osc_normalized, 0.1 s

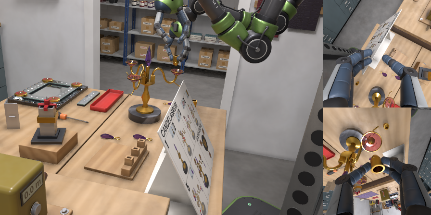R 473 275 293, -21 30 -93, -97 -21 15, 20, tips 0 -21 145, 12 17 146, -12 16 146. L 287 545 431, -48 23 -85, 57 81 -11, 22, tips 0 20 146, 12 -19 147, -12 -19 147. Base. Camera -289 1292 602, 58 -72 -39, -75 -65 9

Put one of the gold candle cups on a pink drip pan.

[0.006, -0.028, -0.019, 0.012, 0.002, 0.000, 0.92, 0.000, 0.000, 0.000, 0.000, 0.000, 0.000, 0.000, 0.000, 0.000, 0.000, 0.000, 0.000, 0.000, 0.000, 0.000, 0.65, 0.000, 0.000, 0.000, 0.000, 0.000, 0.000, 0.000, 0.000, 0.000, 0.000, 0.000, 0.000]
